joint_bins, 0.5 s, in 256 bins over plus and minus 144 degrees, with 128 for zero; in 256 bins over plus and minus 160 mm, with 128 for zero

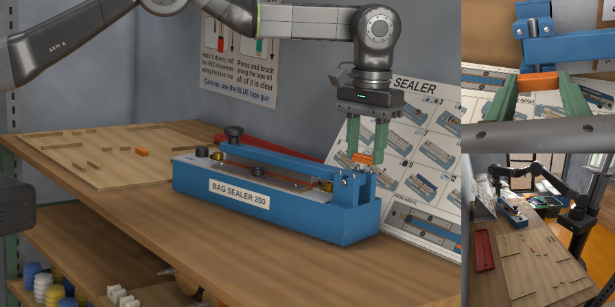R joints 47 72 19 0 90 -44, 530 -596 151, 0 0 -100, 4 100 0, 43. Torso joints 523. Base. Camera -607 -1275 461, 73 64 -24, 67 -75 4

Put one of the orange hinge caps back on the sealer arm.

128 128 129 128 127 128 77 128 128 128 128
